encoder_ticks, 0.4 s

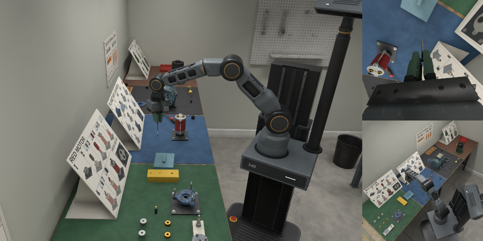R joints 69 40 73 0 67 45, 258 -518 199, 0 -1 -100, 92 -40 1, 8. Torso joints 506. Base. Camera 1317 209 840, -78 -44 -45, -51 86 4
2835,2503,2876,2049,2807,2556,8,506,0,0,2048

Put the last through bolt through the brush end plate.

2933,2479,2886,2047,2824,2259,0,506,0,0,2048
